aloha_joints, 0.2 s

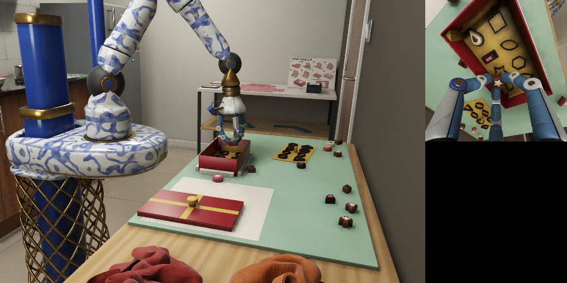R joints -43 24 -19 121 9 33 -99, 429 170 95, 9 -1 -100, -46 89 -5, 20, tips 0 -17 146, 17 10 147, -16 9 146. Torso joints 506. Base. Camera 672 -929 424, -27 92 -29, 96 28 2
[-0.742, 0.414, -0.327, 2.103, 0.149, 0.572, -1.723, 0.14, 0.000, -0.017, 0.146, 0.017, 0.010, 0.147, -0.016, 0.009, 0.146, 0.506, 0.000, 0.000, 0.000]

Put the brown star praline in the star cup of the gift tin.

[-0.726, 0.498, -0.276, 2.083, 0.175, 0.489, -1.752, 0.04, 0.000, -0.016, 0.145, 0.013, 0.006, 0.145, -0.014, 0.009, 0.146, 0.506, 0.000, 0.000, 0.000]
